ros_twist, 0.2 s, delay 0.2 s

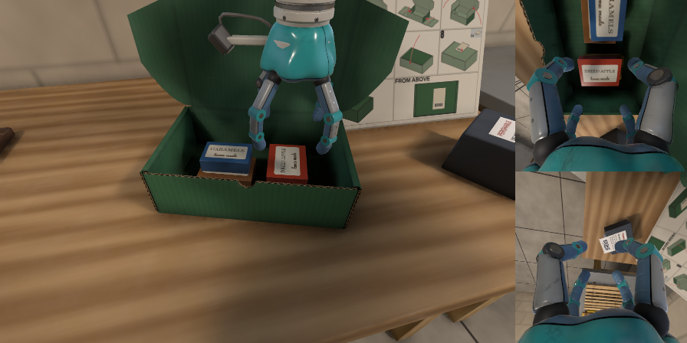R 425 -328 1089, 1 0 -100, 97 -26 1, 56, tips 0 -34 123, 34 0 123, 0 35 123, -34 0 123. L 458 0 868, 0 0 -100, 69 72 0, 95, tips 0 55 123, 54 0 123, 0 -54 123, -54 0 123. Base. Head 7 42. Camera 160 10 1050, 74 9 -67, 12 -99 0

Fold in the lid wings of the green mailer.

right_twist: {linear: {x: 0.000, y: 0.000, z: 0.000}, angular: {x: 0.00, y: 0.00, z: 0.00}}
right_gripper: {position: 0.056}
right_thumb: {thumb_x: 0.000, thumb_y: 0.000, thumb_z: 0.000}
right_index: {index_x: 0.000, index_y: 0.000, index_z: 0.000}
right_middle: {middle_x: 0.000, middle_y: 0.000, middle_z: 0.000}
right_ring: {ring_x: 0.000, ring_y: 0.000, ring_z: 0.000}
left_twist: {linear: {x: 0.000, y: 0.000, z: 0.003}, angular: {x: 0.00, y: 0.00, z: 0.00}}
left_gripper: {position: 0.096}
left_thumb: {thumb_x: 0.000, thumb_y: 0.000, thumb_z: 0.000}
left_index: {index_x: 0.000, index_y: 0.000, index_z: 0.000}
left_middle: {middle_x: 0.000, middle_y: 0.000, middle_z: 0.000}
left_ring: {ring_x: 0.000, ring_y: 0.000, ring_z: 0.000}
cmd_vel: {linear: {x: 0.000, y: 0.000}, angular: {z: 0.00}}
head: {pan: 0.00, tilt: 0.00}
